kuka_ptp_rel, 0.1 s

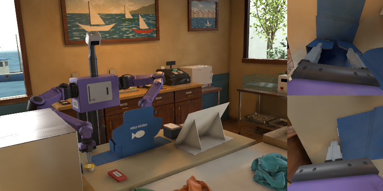R joints 85 59 65 109 -82 -75 76, 437 -258 12, 0 0 -100, 1 100 0, 0. L joints 102 47 59 113 -69 -79 -7, 449 181 93, 1 0 -100, 100 -5 1, 80. Torso joints 786. Base. Camera 1896 -823 726, -81 55 -20, 57 82 -5

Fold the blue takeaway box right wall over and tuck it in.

R: PTP_REL {A1 -0.07, A2 -0.34, A3 0.04, A4 0.03, A5 -0.07, A6 -0.04, A7 0.41}
L: GRIP(80.2)
